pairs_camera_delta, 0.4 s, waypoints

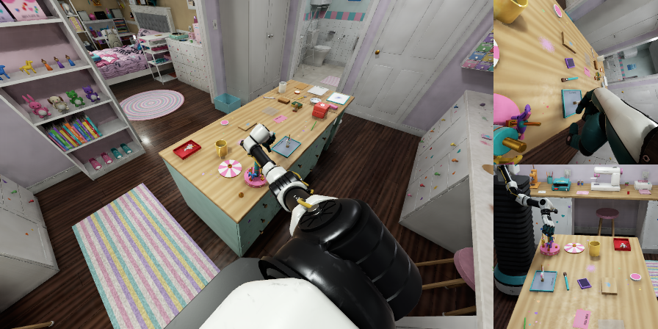R 131 -93 939, 46 59 66, -5 -73 69, 10, tips 17 29 106, 18 65 107, 6 44 74, -10 40 66, -21 39 59. Base. Head -44 47. Camera 801, -1 -68 -73

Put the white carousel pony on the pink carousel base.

position x=+0 y=+0 z=+0 rotation rx=-0.1 ry=+0.0 rz=+0.0 grip=-1 thumb thumb_x=+0 thumb_y=+0 thumb_z=+0 index index_x=+0 index_y=+0 index_z=+0 middle middle_x=+0 middle_y=-1 middle_z=+0 ring ring_x=+0 ring_y=+0 ring_z=+0 little little_x=-1 little_y=+0 little_z=+0 | base forward=-2 left=-57 turn_left=+0.8 | head pan=+0.5 tilt=-0.2
